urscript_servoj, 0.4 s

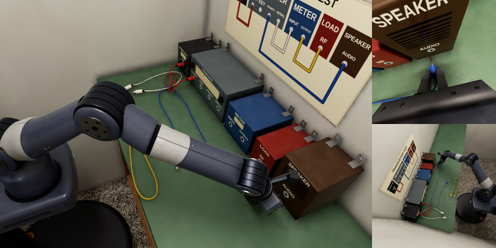R joints 36 63 43 25 50 -49, 683 -365 60, 52 1 -85, 2 -100 -1, 16. Torso joints 510. Base. Camera 294 -584 730, 31 62 -72, 91 -41 4
servoj([0.6295, 1.1021, 0.7584, 0.4309, 0.8734, -0.8549])
rq_move(219)
set_torso([0.510])
set_base([0.000, 0.000, 0.0000])

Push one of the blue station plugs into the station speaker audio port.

servoj([0.6361, 1.1342, 0.7062, 0.4557, 0.8800, -0.8677])
rq_move(255)
